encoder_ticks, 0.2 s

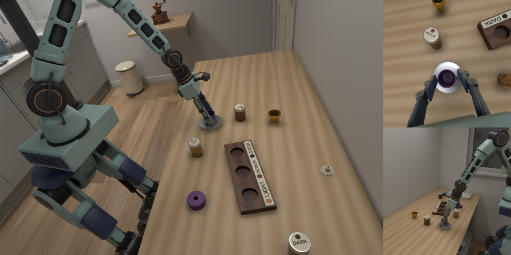R joints -60 38 -17 118 5 9 27, 415 330 57, 32 10 -94, 28 -96 -1, 62. Torso joints 318. Base. Camera 726 -414 630, -38 69 -61, 92 33 -20
1363,2477,1851,3390,2100,2147,2358,62,318,0,0,2048

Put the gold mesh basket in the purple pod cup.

1362,2471,1850,3391,2099,2152,2358,62,318,0,0,2048
